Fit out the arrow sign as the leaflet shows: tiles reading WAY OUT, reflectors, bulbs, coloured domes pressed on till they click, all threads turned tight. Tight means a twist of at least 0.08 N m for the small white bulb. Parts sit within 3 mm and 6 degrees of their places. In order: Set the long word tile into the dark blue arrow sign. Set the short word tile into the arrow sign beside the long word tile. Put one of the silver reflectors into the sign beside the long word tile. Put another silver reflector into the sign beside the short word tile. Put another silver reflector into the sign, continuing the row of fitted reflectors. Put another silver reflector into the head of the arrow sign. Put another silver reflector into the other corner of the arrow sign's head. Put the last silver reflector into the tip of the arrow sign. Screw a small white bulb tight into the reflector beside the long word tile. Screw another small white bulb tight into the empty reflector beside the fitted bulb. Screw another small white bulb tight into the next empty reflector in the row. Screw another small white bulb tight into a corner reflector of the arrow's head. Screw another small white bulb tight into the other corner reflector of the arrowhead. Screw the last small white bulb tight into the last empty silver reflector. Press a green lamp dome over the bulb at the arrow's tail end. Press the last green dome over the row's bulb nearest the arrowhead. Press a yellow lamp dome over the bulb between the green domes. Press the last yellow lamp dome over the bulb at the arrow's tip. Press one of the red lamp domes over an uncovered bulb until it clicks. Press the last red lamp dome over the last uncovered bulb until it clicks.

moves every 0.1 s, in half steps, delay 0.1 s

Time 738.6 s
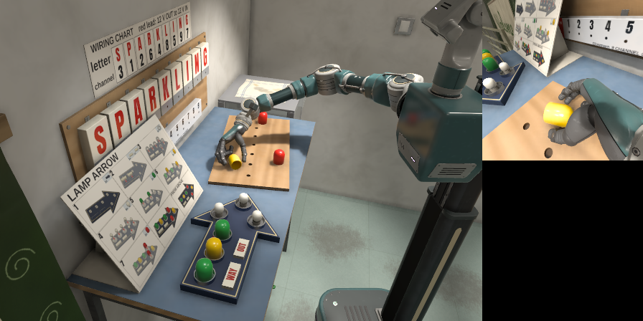C533 R500679525521571433404500470059t516510625i524583626m507583626r490541566l479539560e587620577

Rt499505500i500495500m500494500
R500500498t499511500i500489500m500488500
Rt500511500i500488500m500487500
Rt500511500i500487500m500487500
R498502498t500503500i500494500m500498499
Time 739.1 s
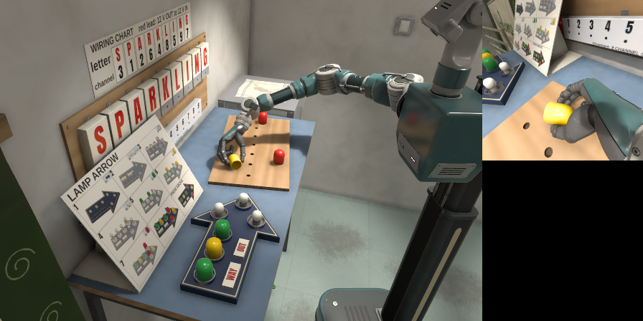C533 R500679525521571433404500470038t515519625i524572626m507572626r490541566l479539560e587619577

Rt501509498i499496499m499496498
Rt502527493i498490497m499489495r500500497l500500498
Rt504541485i497481494m499481492
Rt504542483i497478493m499479491r500500497l501500497
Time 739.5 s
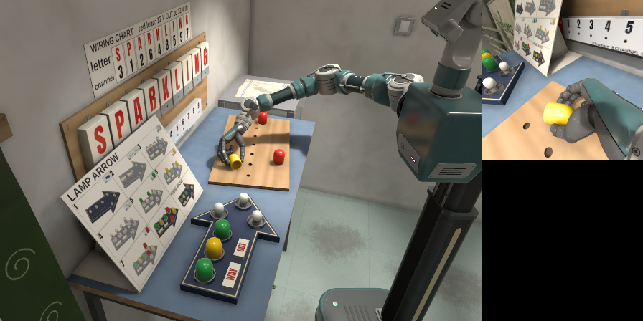C533 R500679525521571433404500470035t515521624i524571626m506570626r490541564l479539558e587619577

Rt505543482i497476492m499477490r500500497
R498496498i497475492r500500497l501501497
R498488498502500500500r500500497
R500476496516500505500t504542482r500500497l500500498
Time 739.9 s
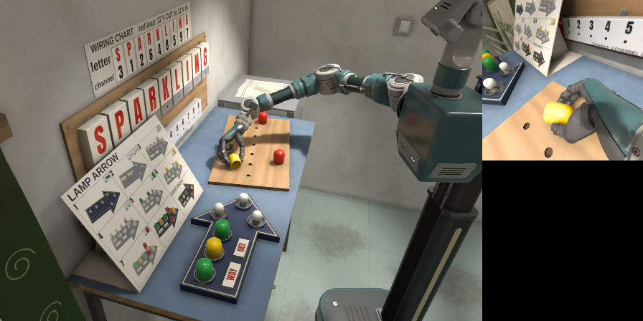C533 R500679525521571433404500471034t515522624i523571626m505570625r490540561l479540555e587619577

R501468492529500510500l500500498
R501472492537502513500r500501497l500500498
R501484490537502511500
R501492490537502511500
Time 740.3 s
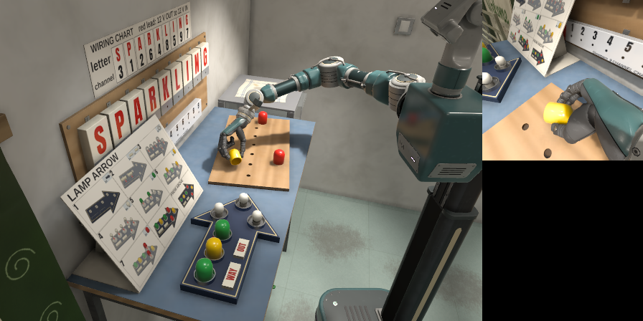C533 R500674524515584449404500471034t515522624i523571626m505570625r490541558l479540552e589613579

R501494490539502511500r499501499l500501499
R501496490539502511500e500468502
R501498488537502511500e496470500
R501500488537502511500m500477491r500501499l500501499
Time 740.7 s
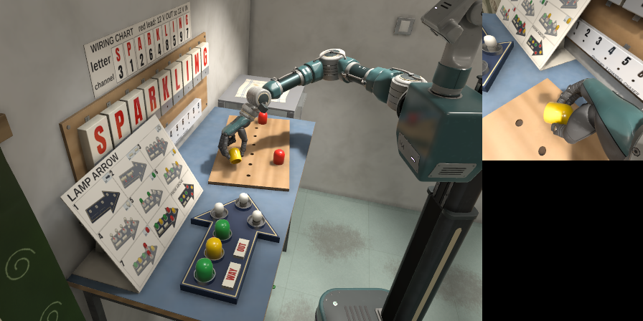C533 R501673524508596473404500473034t515522624i523571626m505570625r490542556l478541551e589606580

R503500490539502511500
R503500490539502511500
R501502488538502509500
R499504488538502509500
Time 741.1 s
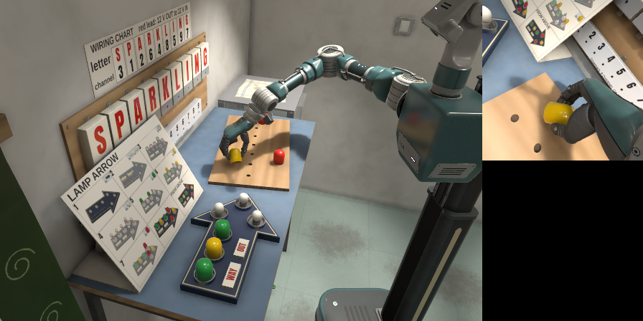C533 R501673523500600500403500474034t515522624i523571626m505570626r490543556l478542551e586602578

R501504490539502511500
R501504490539502511500
R501504488538502509500t503542482
R501506488538502509500
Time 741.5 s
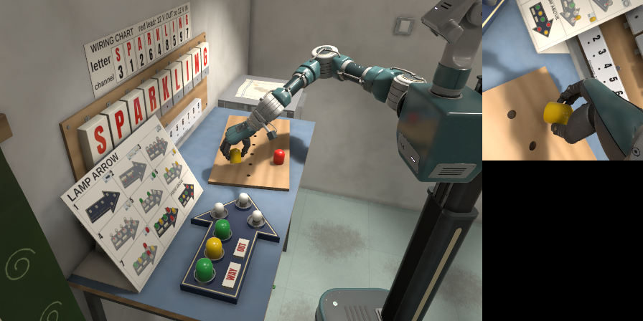C533 R501673523493596528403500476034t515522624i523571626m505570626r490543556l478542551e580602574

R501508490539502511500e468498474
R501510490539502511500
R499512490538502509500
R501520492538502507500
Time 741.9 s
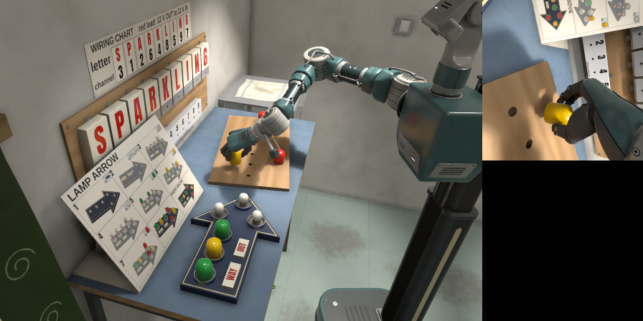C533 R501673522487584553403500477034t513521624i523570626m505570626r490543556l478542551e571602567

R498524494536500508500
R498518494524500506500
hold
hold
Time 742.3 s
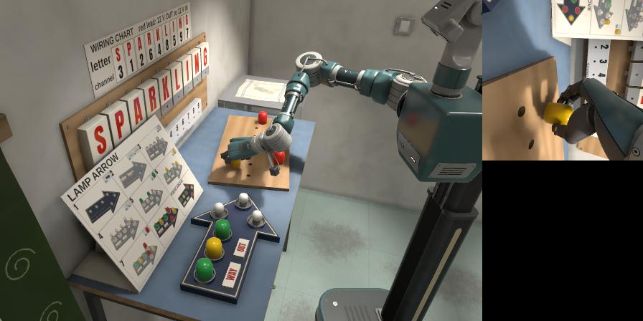C533 R501676522484571569403500477034t513521624i523570626m505570626r490543556l478542551e564605560

hold
hold
R498506498
R498512498
R498516498
